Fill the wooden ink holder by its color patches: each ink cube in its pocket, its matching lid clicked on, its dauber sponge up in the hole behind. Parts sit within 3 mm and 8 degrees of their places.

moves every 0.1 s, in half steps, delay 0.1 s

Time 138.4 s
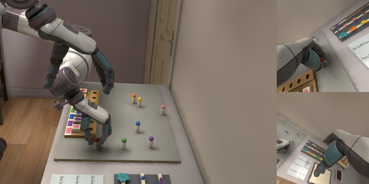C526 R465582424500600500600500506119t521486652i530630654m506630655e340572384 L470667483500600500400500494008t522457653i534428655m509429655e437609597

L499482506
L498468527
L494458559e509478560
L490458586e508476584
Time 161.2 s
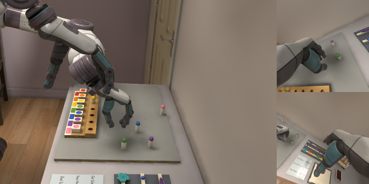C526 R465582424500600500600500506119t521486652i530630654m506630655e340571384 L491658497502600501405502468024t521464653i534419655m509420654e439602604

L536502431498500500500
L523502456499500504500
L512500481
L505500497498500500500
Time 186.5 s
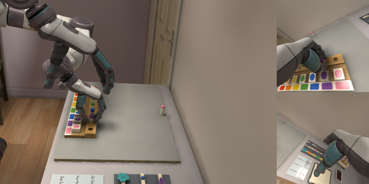C526 R465582424500600500600500506119t521486652i530630654m506630655e340571384 L462666520504600497405502469024t521464653i534420655m508420654e436606629

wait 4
L500486500
L502458500
L511442504e506464501
L525444511
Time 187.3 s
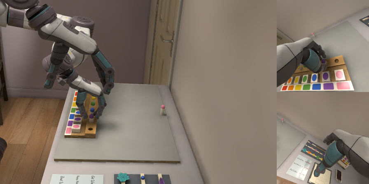C526 R465582424500600500600500506119t521486652i530630654m506630655e340571384 L462660520504600496405502469024t521464653i534420655m508420654e437605629

L548462523
L575482533
L590498540e495486534
L595502543e495486532
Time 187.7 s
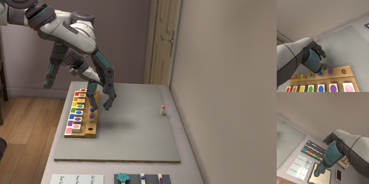C526 R465582424501600500600499506119t521486652i530630654m506630655e340572384 L474653525503600497405502469024t521464653i534420655m508420654e437599633

L595500543e494486530
L595502543e495494524
L595506541e496498517
L597508543e497498513
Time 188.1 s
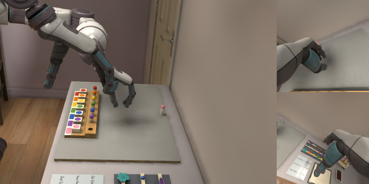C526 R465582424501600500600499506119t521486652i530630654m506630655e340572384 L494654534503600497405502469024t521464653i534420655m508420654e436597638

L597508543e498498509
L595510543e499500504
L595508541e500502500
L597508541e502504491
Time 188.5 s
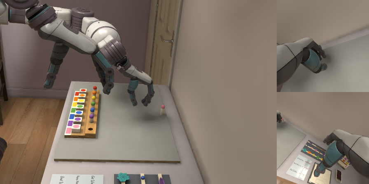C526 R465582424501600500600499506119t521486652i530630654m506630655e340572384 L514655543503600497405501469024t521464653i534420655m508420654e435596640

L594508539e503502487
L592508540e505498485
L577508533502500500500
L554506523505500505500
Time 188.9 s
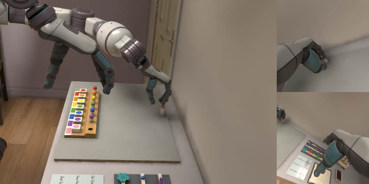C526 R465582424500600500600500506119t521486652i530630654m506630655e340571384 L534657551502600497405501469024t521464653i534420655m508420654e436596638

L531500510505500505500
L513500503
hold
hold
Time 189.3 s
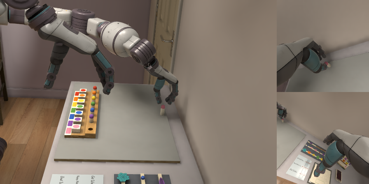C526 R465582424500600500600500506119t521486652i530630654m506630655e340571384 L540658553499600500405499469024t521464653i534420655m508420654e437596633

hold
L498516498
L498532498502500500500
L498542498
